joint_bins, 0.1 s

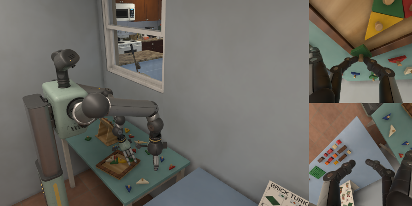R joints 24 124 -36 123 -66 21 50, 299 -542 344, 0 -1 -100, 50 87 -1, 24, tips 0 -21 145, 23 103 129, 0 20 147, -23 103 129. L joints 73 3 -111 100 -60 -39 70, 413 -90 69, 30 -17 -94, 35 93 -6, 11, tips 0 16 145, 23 -98 134, 0 -12 147, -23 -94 136. Torso joints 816. Base. Camera -247 -1268 1091, 54 73 -41, 80 -59 1

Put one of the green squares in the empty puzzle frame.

128 128 128 128 128 128 128 49 128 128 128 128 128 128 128 128 128 128 128 128 127 128 127 126 130 128 126 0 128 128 128 128 128 128 128 128 128 128 128 128 128 128 128 128
